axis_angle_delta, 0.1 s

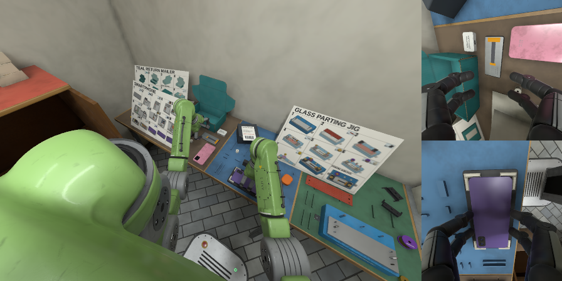R 451 49 40, 1 0 -100, -100 0 -1, 63, tips 18 -39 147, 18 40 146, -18 40 146, -18 -42 147. L 555 403 98, 44 0 -90, -90 0 -44, 59, tips 18 37 138, 18 -37 138, -18 -38 138, -18 38 138. Base. Camera 99 44 691, 54 35 -76, 54 -84 0

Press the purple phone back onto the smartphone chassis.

right position: 0.0 0.1 0.7; rotation: -0.06 0.91 0.41 0.1; gripper: 6.8; thumb: 0.0 -0.3 0.0; index: 0.0 0.2 0.0; middle: 0.0 0.3 0.1; ring: 0.0 0.0 0.0
left position: -0.1 0.0 0.0; gripper: 5.9; thumb: 0.0 0.0 0.0; index: 0.0 0.0 -0.1; middle: 0.0 0.0 0.0; ring: 0.0 0.0 0.0
